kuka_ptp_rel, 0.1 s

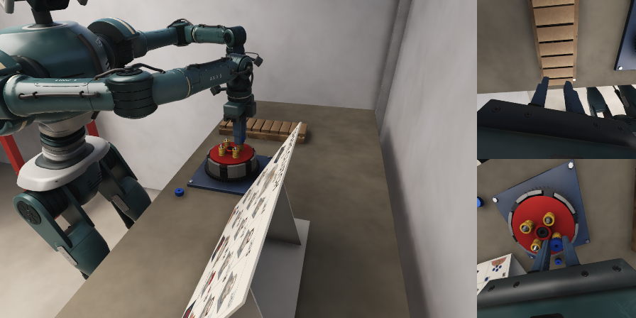R joints 90 -12 -92 55 91 -88 -106, 487 120 113, 0 0 -100, 13 99 0, 23. L joints 83 79 -80 110 90 -94 13, 395 394 138, 0 0 -100, -31 -95 0, 30. Torso joints 418. Base. Camera 723 -651 531, -26 81 -52, 96 28 -3

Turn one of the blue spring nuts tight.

R: PTP_REL {A1 0.26, A2 0.03, A3 -0.50, A4 -0.15, A5 0.69, A6 0.37, A7 11.48}
R: GRIP(0.0)
